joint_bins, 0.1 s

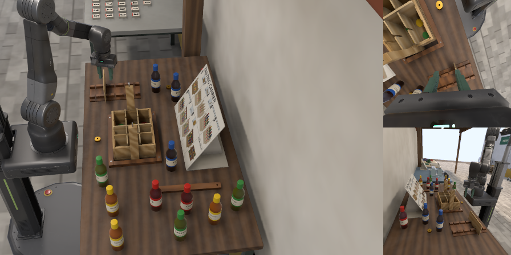R joints -56 21 105 0 54 -15, 319 272 209, 0 -1 -100, -95 32 0, 40. Torso joints 484. Base. Camera 438 -1366 1500, 13 69 -71, 99 -14 4

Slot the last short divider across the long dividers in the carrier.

123 131 123 128 130 119 92 128 128 128 128
